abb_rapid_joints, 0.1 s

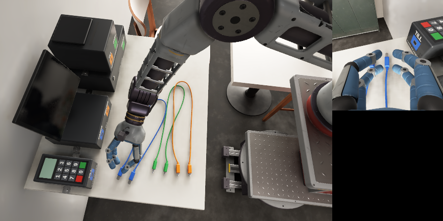R joints 0 66 94 89 53 -65, 843 195 44, 20 80 -57, 97 -25 -1, 20, tips 18 -18 147, 18 18 146, -18 18 146, -18 -18 146. Torso joints 511. Camera 712 311 759, 1 -41 -91, -99 -11 4
MoveAbsJ [0.5,65.9,94.4,89.1,53.0,-65.2], vmax, fine, tool0;
g_MoveTo 20.2;
Set_thumb [18.4,-18.2,146.6];
Set_index [18.4,18.0,146.4];
Set_middle [-18.4,17.7,146.5];
Set_ring [-18.4,-17.7,146.5];
Set_torso [510.9];

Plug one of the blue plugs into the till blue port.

MoveAbsJ [-0.3,67.4,93.9,90.7,52.2,-66.8], vmax, fine, tool0;
g_MoveTo 20.5;
Set_thumb [18.4,-18.0,147.0];
Set_index [18.4,18.5,147.1];
Set_middle [-18.4,18.5,147.1];
Set_ring [-18.4,-18.5,147.1];
